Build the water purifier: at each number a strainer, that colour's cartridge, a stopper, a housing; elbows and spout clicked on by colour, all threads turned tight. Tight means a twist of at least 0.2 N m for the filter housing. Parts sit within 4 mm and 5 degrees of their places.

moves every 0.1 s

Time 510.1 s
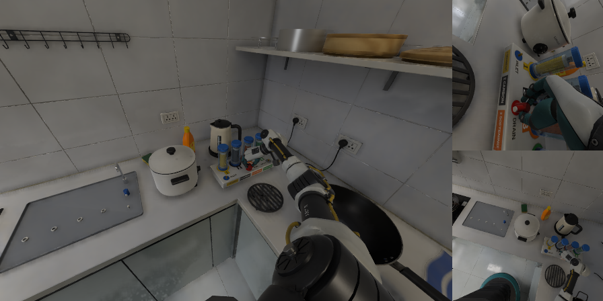C536 R538645418499594533400500498017t515530624i524561626m506562625r490540566l479539560e565590327 E455534

Rt502519494i498491497m499493497
Rt502517495m500493497r500500497
Ri498490497r500500497l501500497
Rm500492497r500500497
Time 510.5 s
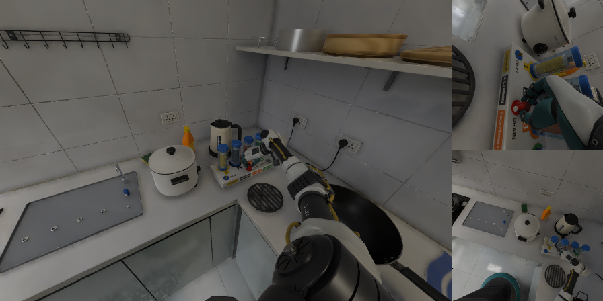C536 R538645418499594533400500498014t515532624i524561626m506561625r490540562l479539556e565590327 E455534

R500497498
R500495498r500500497l500500498
hold
hold
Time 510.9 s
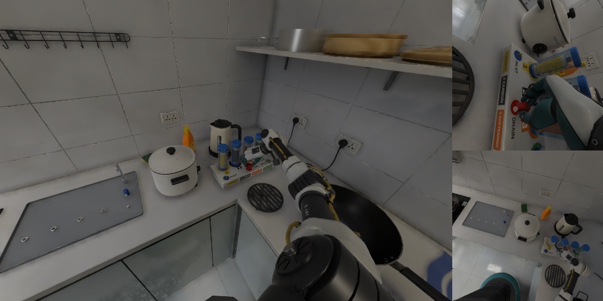C536 R538645419499594533400500498014t515532624i524561626m506561625r491540559l479539553e565590327 E455534

Rm500493497r499501498l500501498
hold
hold
R500499498
R500501498r500501499l500501499
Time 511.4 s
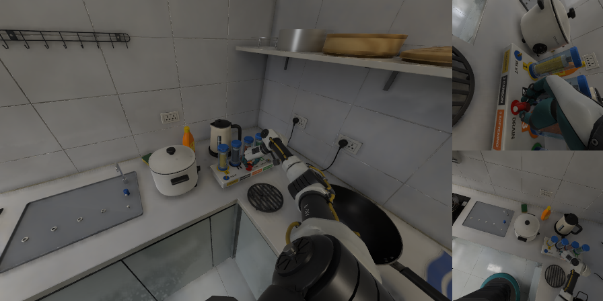C536 R538645419499594533400500498014t515532624i524561626m507561625r490541557l479540552e565590327 E455534

hold
hold
hold
Rt501512497i499493498m499495498r500501500
Rt500504499i500498499m500498499
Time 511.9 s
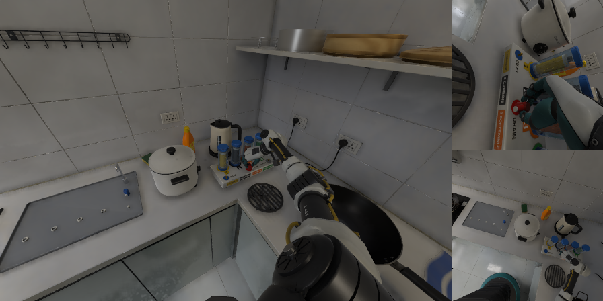C536 R538645419499594533400500498014t515532624i524561626m506561625r490542556l478541551e565590327 E455534

Rt500499500i500501500m500501500r500499500
Rt500497500i500503500m501503500r500499500
Rt500495500i499505500m500505500
Rt501494500i499507500m500506500r500500503l500500503
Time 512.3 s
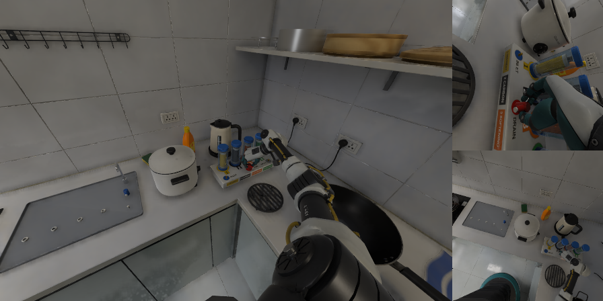C536 R538646419499594533400500498020t514529624i524564626m507564625r490541556l478541551e565590327 E455534

Rt501496500r500499504l500499503
Rt501499500i500502500r500502505l501498506
R499496497r500499506l500499504
R499490497l500500503
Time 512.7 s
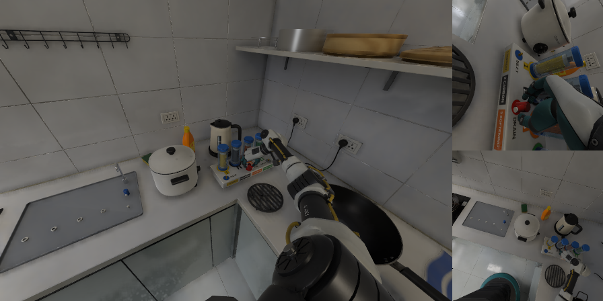C536 R538646419499594533400500498029t515525624i523569626m507569625r490542561l479540555e565590327 E455534

R499484497l500500502
R496482496r500500502
R491483494l500500502
R486488492l500500501
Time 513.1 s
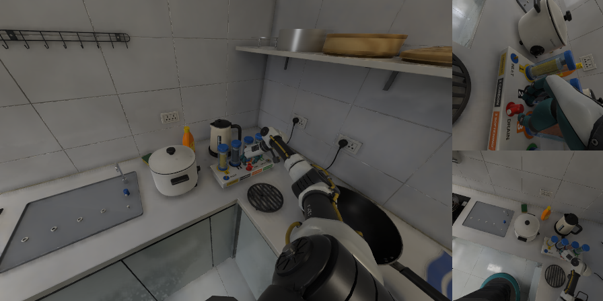C536 R536640418499594533400500498028t515525624i523568626m507569625r490540565l478539558e568588326 E455534

R486494491l501500501
R490498494
hold
hold
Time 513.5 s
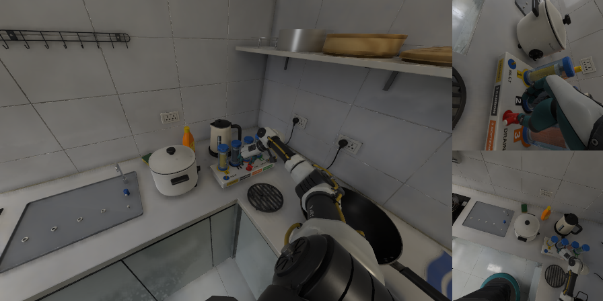C536 R532639416499594533400500498028t515526624i523568626m507569625r490540566l479539559e570588325 E455534

hold
hold
hold
R508499498
R516501498
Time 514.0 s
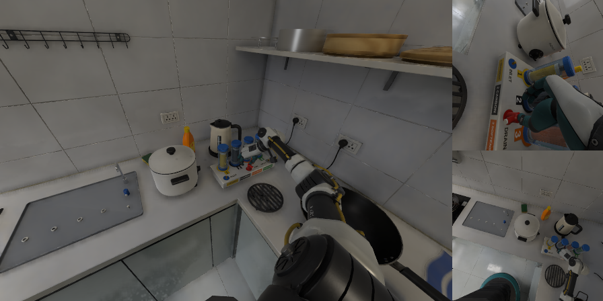C536 R534639416499594533400500498028t515526624i523568626m507569625r490540566l479539559e570588325 E455534

R521505498
R519508497
R512510497
R504510497
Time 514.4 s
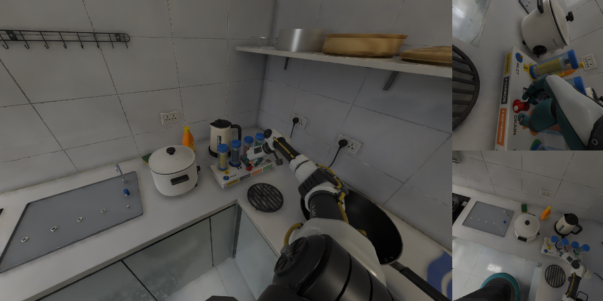C536 R540643416499594533400499498028t515526624i523568626m507569625r490540566l479539559e571587324 E455534

R497507496
R496504496m500499501
R496503496
R496500496
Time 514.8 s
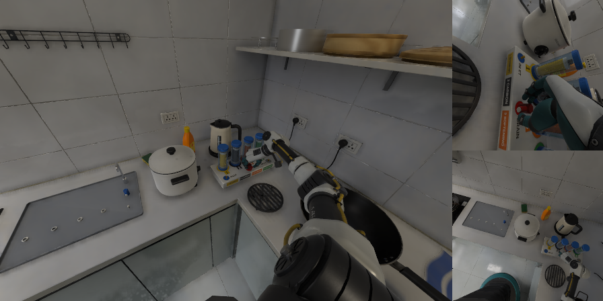C536 R539645415499594533400500498028t515526624i523568626m506568626r490540566l479539559e571588324 E455534

hold
hold
hold
hold
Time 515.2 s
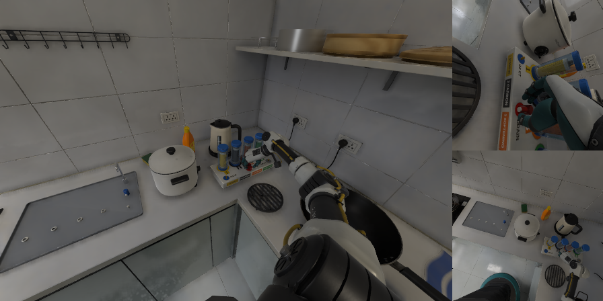C536 R538645415499594533400500498028t515526624i523568626m506568626r490540566l479539559e572588324 E455534

hold
R500493499
R500488499
R495483500
R490484500
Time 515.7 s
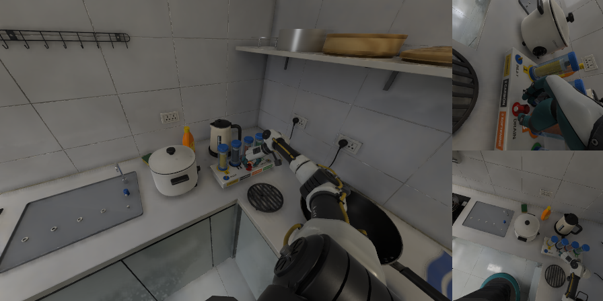C536 R538642415499594533400500498028t515526624i523568626m506568626r490540566l479539559e572586324 E455534

R484488500
R483493500
R487496500
hold
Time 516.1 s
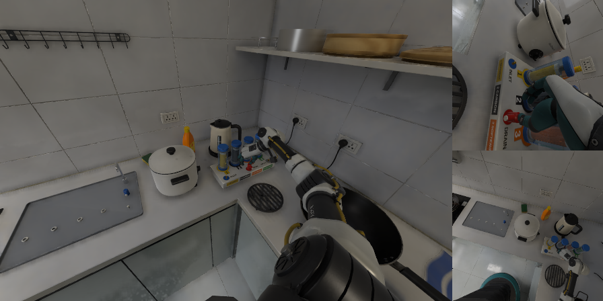C536 R533639416499594533400500498028t515526624i523568626m506568626r490540566l479539559e570588325 E455534

hold
hold
hold
hold
R500499502
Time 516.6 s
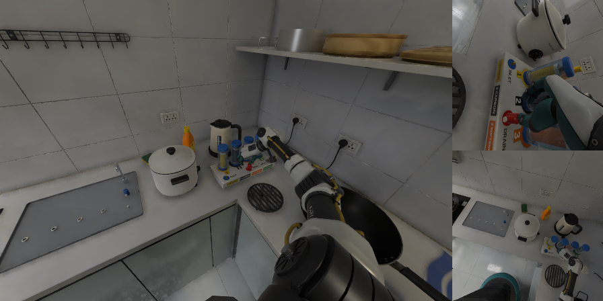C536 R532639416499594533400500498028t515526624i523568626m506568626r490540566l479539559e569588325 E455534

R500501506
R499504505
R499506501
R499507498
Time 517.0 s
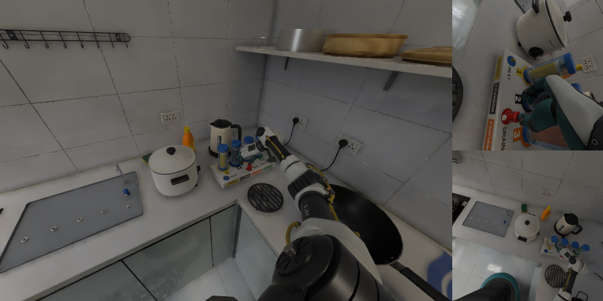C536 R532641419499594533400500498028t515526624i523568626m506568626r490540566l479539559e565590327 E455534

R500507497
R500507498
hold
Rt503499501
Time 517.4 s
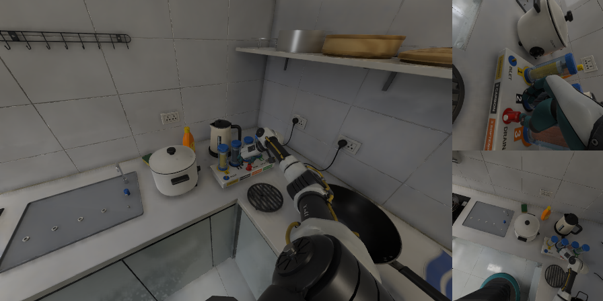C535 R533641419500594534400500498027t513526624i523568626m506568626r490540566l479539559e564590328 E455534

hold
Rt504498501
hold
Rt505498501
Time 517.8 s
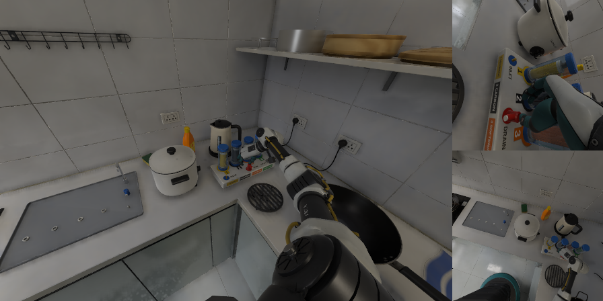C535 R533641419500594534400501498027t513526624i523568626m506568626r490540566l479539559e564590328 E455534

R499510498
R499517498t506498501
R499523498t507498501
R499528499
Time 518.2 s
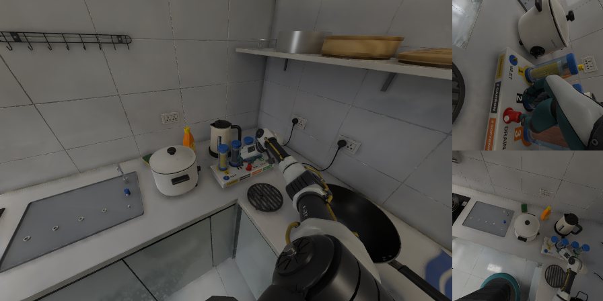C535 R533642421501593535400501498027t511526623i523568626m506568626r490540566l479539559e564591329 E455534

R499501502499500500500t509498502
Rt511497503
Rt512498502
hold
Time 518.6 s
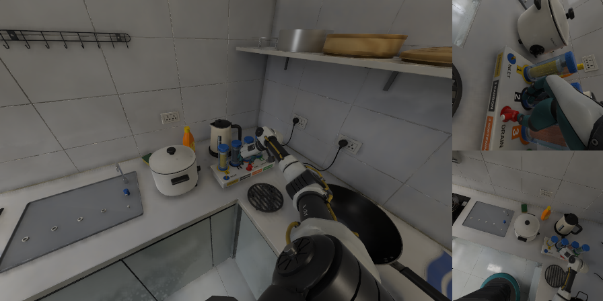C536 R533641420502594535400502499030t516524625i523568626m506568626r490540566l479539559e564590327 E455534

Rt506499500
hold
Rt506501500
Rt505502500
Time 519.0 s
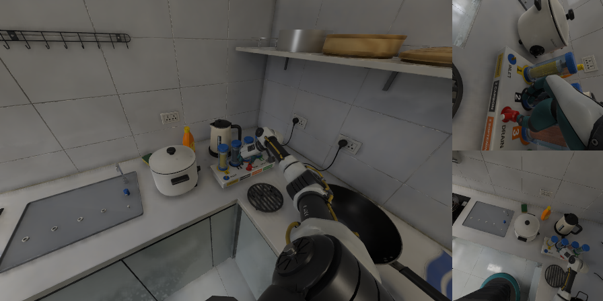C535 R533641420501594535400502498031t516522625i523568626m506568626r490540566l479539559e564590327 E455534

hold
Rt505503499
Rt505504499
R505503497t505504499
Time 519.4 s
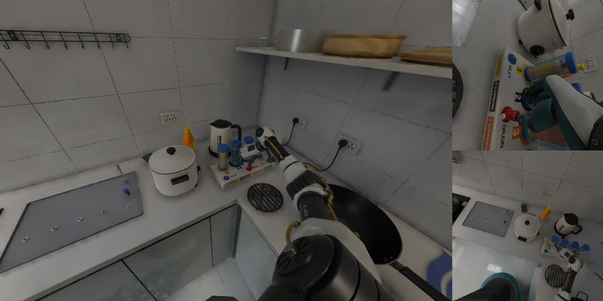C536 R533641420501594535400502498029t516524624i523568626m506568626r490540566l479539559e564590327 E455534

R514502496499500502500
R517506496498501502500t505503500
R513512496t504500500
R505510497t497499500
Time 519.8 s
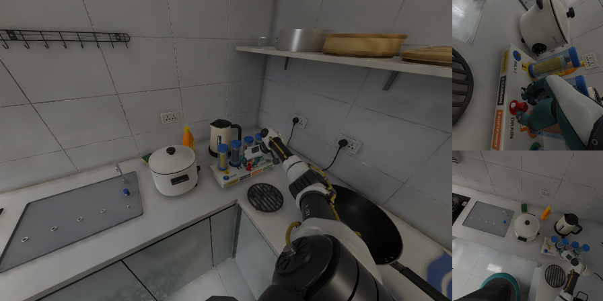C536 R538644418500594533400500499026t520527624i523568626m506568626r490540566l479539559e565589326 E455534

Rt495498500
R499499497
hold
hold
Rt499504500i500494499m500494499
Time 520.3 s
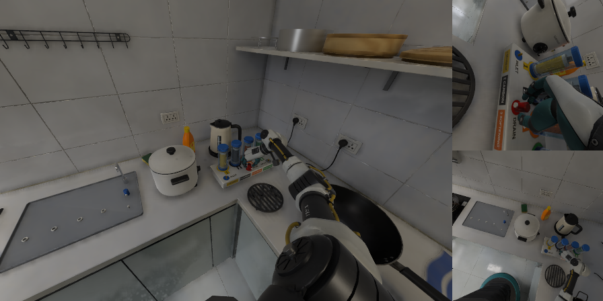C536 R538645418500594533400500499028t516525624i523568626m506568626r490540566l479539559e565590326 E455534

hold
Ri500495500m500494500
Rt500504500i500496500m500495500
Rm500495500
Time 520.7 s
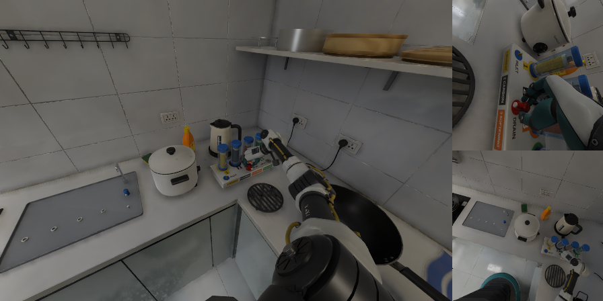C536 R538645418500594533400500499018t515529624i524563625m506562626r490540566l479539559e565590326 E455534

Rt500499500i500495500m500499500
Rt500504499i500499500m500498499
Rt501511497i499496499m500495498r500500498l500500498
Rt502516496i499495498m499493497r500500497
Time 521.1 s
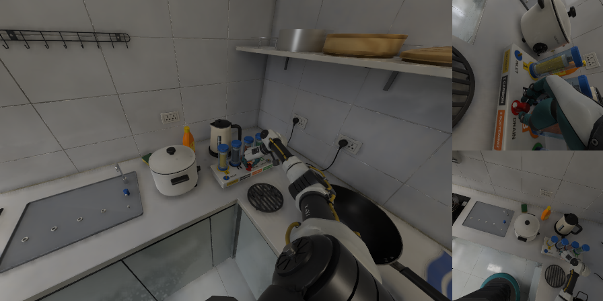C536 R538645418500594533400500499016t515530624i524561626m507561626r490540566l479539559e565590326 E455534

Rt501512497i499495498m499494497l500500497
Ri499494498m499493497r500500497
Rr500500497l501501498
Rl501501498
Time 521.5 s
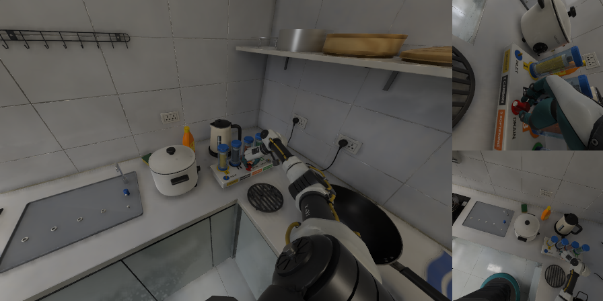C536 R538645418500594533400500499015t515531624i524561625m506560625r490540561l479540556e565590326 E455534

R500496498r500500497l500501498
R500495498
Rt500511497r500500497l500500498
hold
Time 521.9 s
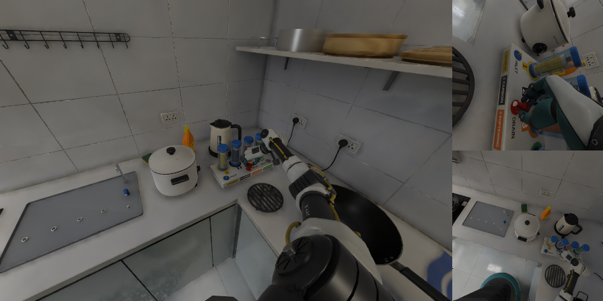C536 R538645418500594533400500499015t515531624i524561625m506560625r491540559l479541553e566589326 E455534

Rr500501498l500501498
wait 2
R500499498t500512497i499493498r499501499l500500499
R500501498
Rt500513496r499501499
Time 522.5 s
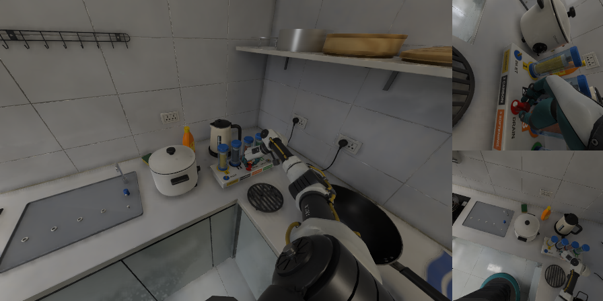C536 R538645419500594533400500499015t515531624i524561625m506560625r490542557l478541551e565590326 E455534

Rr500502499
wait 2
Rt500509497i499495498m500495498
Rt500502500i500499500m500498500r500499500
Rt500499500i500501500m500501500
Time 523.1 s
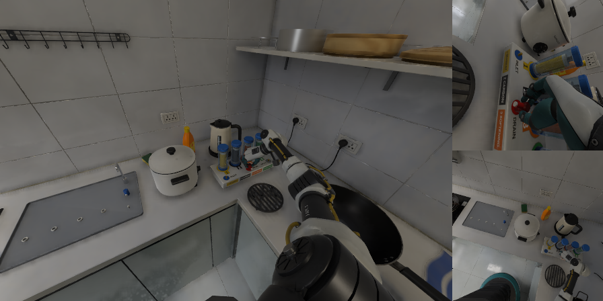C536 R538645419500594533400500499015t515531624i524561625m506561626r490543556l478541551e565590327 E455534

Rt500497500i500504500m500504500
Rt500495500i500506500m500507500
Rt500494500i500507500m500508500r500499502l501498503
Rt500497500i500504500m500505500r500498506l501498505
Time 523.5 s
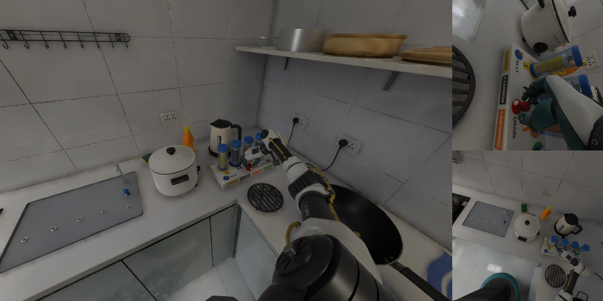C536 R538645419500594533400500499026t515526624i524567625m506567626r490542556l478541551e565590326 E455534

Rm500501500r500499505l500499504
R499496497r500499503l500499502
R499490497r500500502l500500502
R499484497r500500502
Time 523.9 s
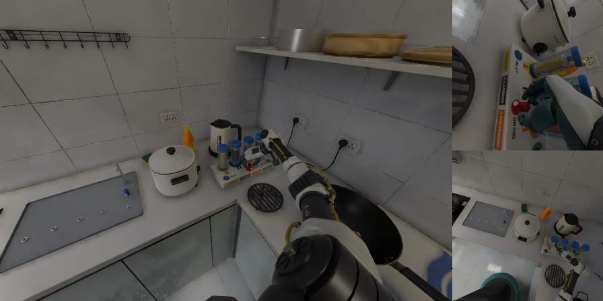C536 R538645418500594533400500499028t515525624i524569625m506568626r490540561l478539556e566589326 E455534

R495481496r500500502
R491483494r500500502l500500502
R486489492r500500502
R486494492r500500502
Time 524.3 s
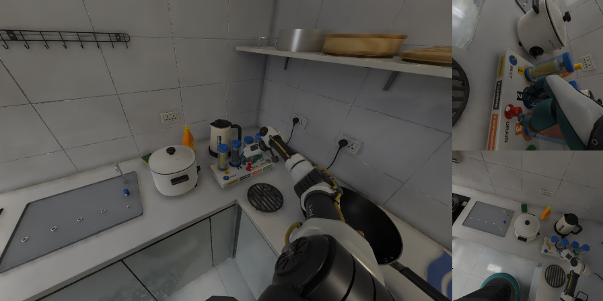C536 R535639417500594533400500499028t515525624i524569625m506568626r490541564l478539558e569588325 E455534

R490498494r500500502l501500501
Rl501500501
hold
hold
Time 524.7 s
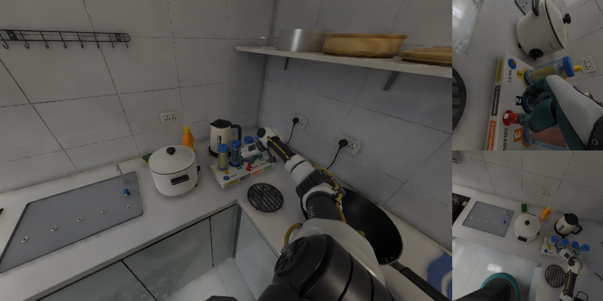C536 R532639416500594533400500499028t515525624i524569625m506568626r490541566l479539559e570588325 E455534

R501498497
R508500492
R515502486
R520504481
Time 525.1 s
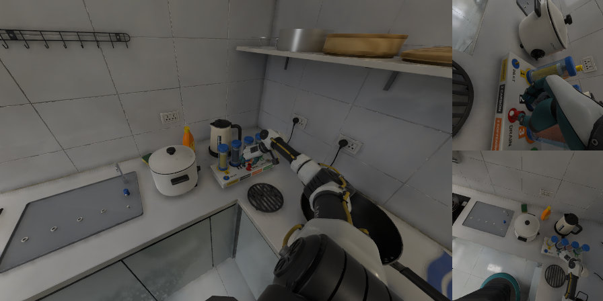C536 R536640413500594533400500499028t515525624i524569625m506568626r490541566l479539559e575585323 E455534

R520505480500499501500
R514509484
R508512490
R504511496500500500500
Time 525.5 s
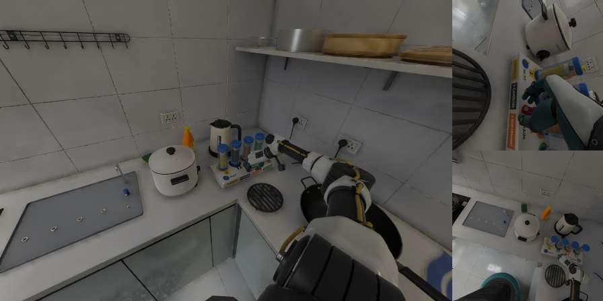C536 R541644409499594533400499498028t515525624i524568625m506568626r490541566l479539559e582577321 E455534

R504505499
R504500501
R504498501
hold
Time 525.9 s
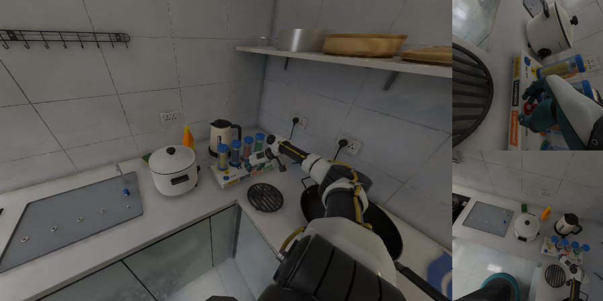C536 R543646410499594533400499498028t515525624i524568625m506568626r490541566l479539559e581579321 E455534

R501498498
hold
hold
hold
R499492498
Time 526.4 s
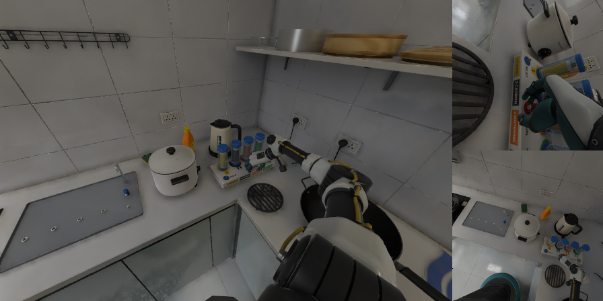C536 R543646410499594533400500498028t515525624i524568625m506568626r490541566l479539559e581579321 E455534

R497487498
R493483501
R488484505
R483488509
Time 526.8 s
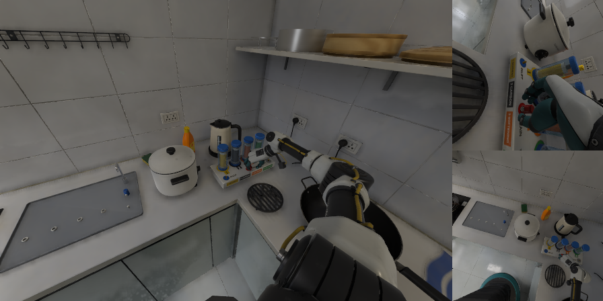C536 R541641411499594533400500498028t515525624i524568625m506568626r490541566l479539559e581578321 E455534

R480492512
R480495512
R482495510
R489496505
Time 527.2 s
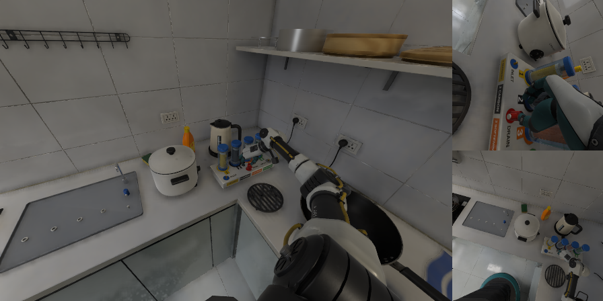C536 R534639415499594533400499498028t515525624i524568625m506568626r490541566l479539559e571587324 E455534

hold
hold
hold
hold
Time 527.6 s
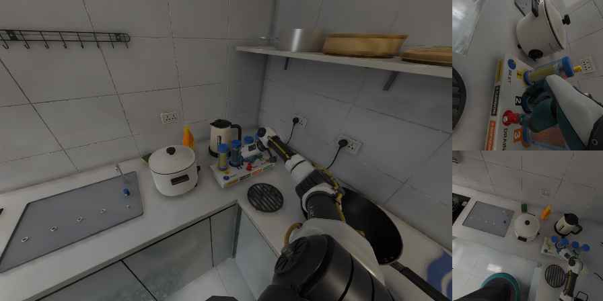C536 R532639416499594533400499498028t515525624i524568625m506568626r490541566l479539559e570588325 E455534

R500500503
R499502506
R498504505
R499506501
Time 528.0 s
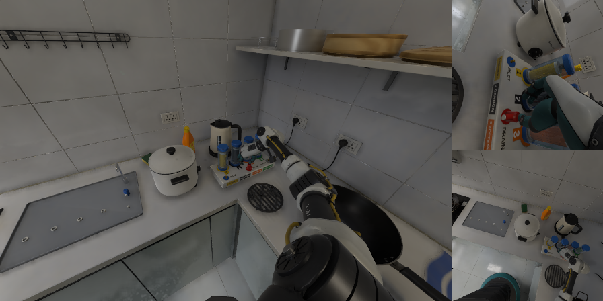C536 R532640418499594533400499498028t515525624i524568625m506568626r490541566l479539559e566589326 E455534

R500506499
R500507498
hold
Rt503499501
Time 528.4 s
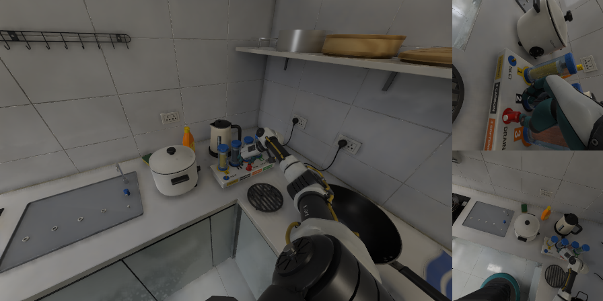C535 R533641419500594534400500498028t512526624i524568625m506568626r490541566l479539559e564590328 E455534

R499506499
Rt505500501
Rt505500501
Rt506500501
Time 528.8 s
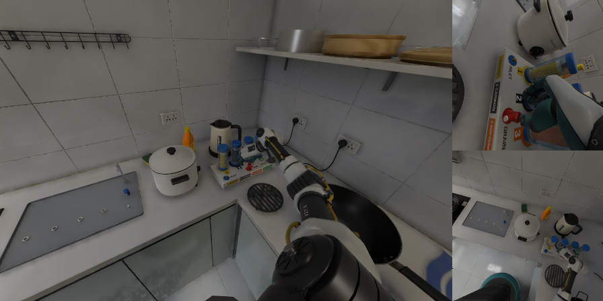C535 R533641419500594534400501498028t512525624i524568625m506568626r490541566l479539559e564590328 E455534

R499507498t507500501
R499513499
R499520498t508500501
R499525498
R499529499t509500501
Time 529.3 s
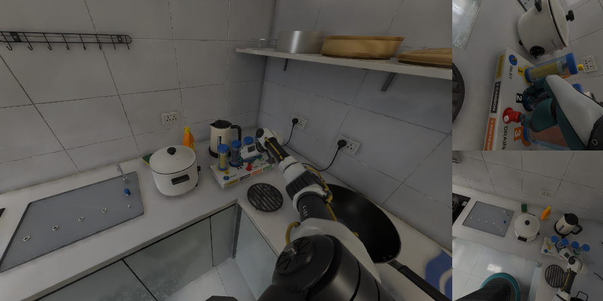C535 R533642421501593536400501498027t511526624i524568625m506568626r490541566l479539559e564591329 E455534

Rt511499501
R499503504499500500500t513499501
Rt514499501
R500503504t514499501
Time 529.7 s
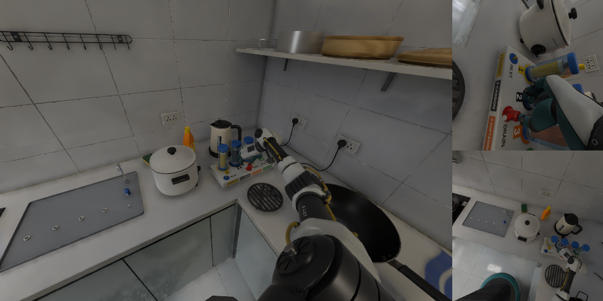C535 R533641421503593536400504499028t516526624i524568625m506568626r490541566l479539559e563591328 E455534

hold
hold
Rt505499501
Rt504499501
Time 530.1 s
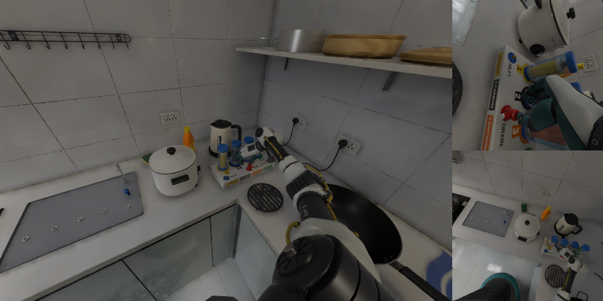C535 R533641421502593536400503499028t518525624i524568625m506568626r490541566l479539559e564591328 E455534

hold
Rt503500501
hold
R503506498t503500500
